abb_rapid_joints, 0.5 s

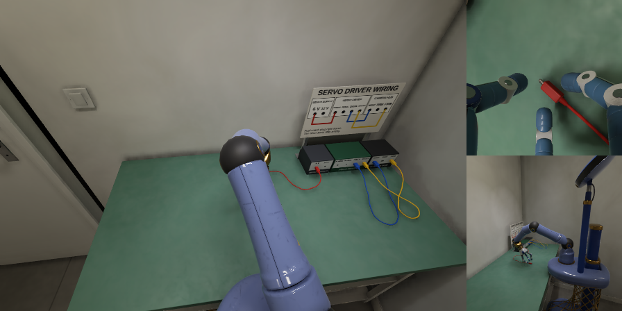R joints -20 57 -35 86 23 83 -21, 445 -25 49, -59 1 -81, 81 -1 -59, 39, tips 0 -27 146, 24 14 147, -23 13 146. Torso joints 520. Base. Camera 23 141 750, 73 -9 -68, -12 -99 0
MoveAbsJ [-19.6,57.1,-35.3,85.6,23.2,83.1,-21.5], vmax, fine, tool0;
g_MoveTo 38.6;
Set_thumb [0.0,-27.3,146.3];
Set_index [23.9,13.9,146.6];
Set_middle [-23.5,13.4,146.4];
Set_torso [520.1];
Set_base [0.0,0.0,0.0];

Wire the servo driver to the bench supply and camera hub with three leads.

MoveAbsJ [-17.9,59.8,-34.4,85.7,23.6,80.1,-22.7], vmax, fine, tool0;
g_MoveTo 38.8;
Set_thumb [0.0,-26.6,146.5];
Set_index [23.7,13.3,146.8];
Set_middle [-24.2,14.0,146.4];
Set_base [0.0,0.1,0.0];
